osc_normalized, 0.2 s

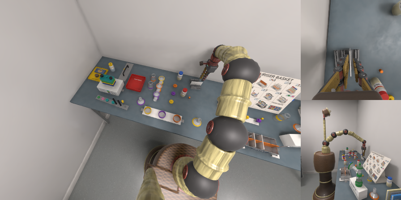R 782 -39 118, -1 0 -100, -98 -22 1, 13. Base. Camera 44 212 895, 44 14 -88, 30 -95 0

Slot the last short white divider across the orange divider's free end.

[0.011, 0.008, -0.072, -0.001, 0.001, -0.005, 0.80, 0.000, 0.000, 0.000]
